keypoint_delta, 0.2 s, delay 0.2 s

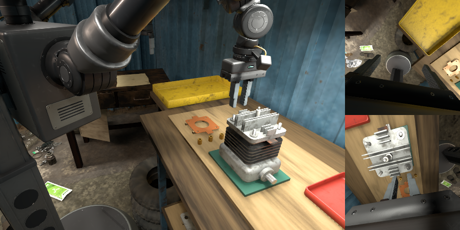R 187 242 520, 0 100 1, -93 1 -36, 25. L -147 195 1023, 0 100 0, 79 0 -61, 110. Camera 1297, 0 48 88, 100 0 0

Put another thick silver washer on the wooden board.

R488501482500500498500500498 L500500501500500499499500499
